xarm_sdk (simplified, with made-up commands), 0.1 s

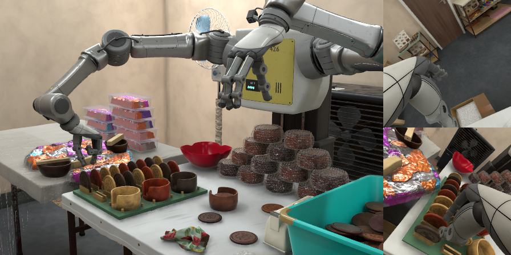R 595 -383 119, 0 1 -100, -100 8 0, 6, tips 16 35 134, 17 67 135, 6 47 80, -11 43 71. L 698 363 425, 0 0 -100, -100 0 0, 104, tips 9 10 133, 25 -112 135, 6 -113 135, -11 -113 131. Base. Camera 1421 922 560, -70 -69 -21, -70 71 0
right.set_servo_cartesian([594.8, -383.4, 119.2, -180.0, 0.7, -94.8])
right.set_gripper_position(46)
right.move_thumb(16.1, 35.3, 133.8)
right.move_index(17.0, 66.8, 135.4)
right.move_middle(6.4, 47.4, 80.2)
right.move_ring(-10.6, 43.3, 71.1)
left.set_servo_cartesian([698.5, 362.6, 425.0, 179.9, 0.1, -90.0])
left.set_gripper_position(850)
left.move_thumb(8.8, 10.0, 133.1)
left.move_index(24.9, -112.4, 134.9)
left.move_middle(6.5, -112.6, 135.3)
left.move_ring(-11.3, -113.2, 131.3)
base.move(0.0, 0.0, 0.0)

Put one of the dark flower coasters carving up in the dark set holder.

right.set_servo_cartesian([601.8, -391.5, 113.1, -180.0, 0.1, -94.7])
right.set_gripper_position(47)
right.move_thumb(16.2, 35.1, 133.8)
right.move_index(16.8, 66.7, 135.3)
right.move_middle(6.2, 47.0, 79.9)
right.move_ring(-10.6, 43.3, 71.2)
left.set_servo_cartesian([698.3, 362.8, 425.1, 179.9, 0.0, -90.0])
base.move(-0.1, 0.0, 0.0)
